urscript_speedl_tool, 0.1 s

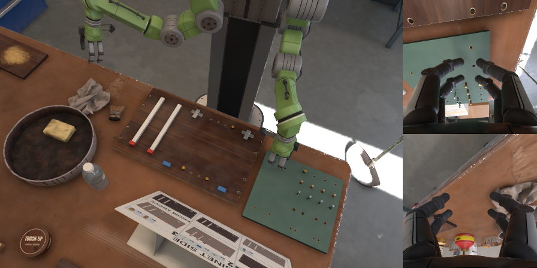R -447 968 942, -30 94 -16, 50 1 -87, 72, tips 18 -44 146, 18 44 146, -18 44 146, -18 -44 146. L 314 983 461, 14 99 -8, 56 -1 83, 21, tips 18 18 147, 18 -19 146, -18 -18 146, -18 18 146. Base. Camera 1064, 2 87 50, 100 -3 0

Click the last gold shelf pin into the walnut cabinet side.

speedl(in_tool([0.000, 0.000, 0.000, 0.00, 0.00, 0.00]), a=5) # right
rq_move(108) # right
set_thumb([0.000, 0.000, 0.000]) # right
set_index([0.000, 0.000, 0.000]) # right
set_middle([0.000, 0.000, 0.000]) # right
set_ring([0.000, 0.000, 0.000]) # right
speedl(in_tool([-0.203, 0.076, 0.031, 0.06, 0.01, 0.18]), a=5) # left
rq_move(212) # left
set_thumb([0.000, 0.000, 0.000]) # left
set_index([0.000, 0.000, 0.000]) # left
set_middle([0.000, 0.000, 0.000]) # left
set_ring([0.000, 0.000, 0.000]) # left
set_base([0.000, 0.000, 0.00])
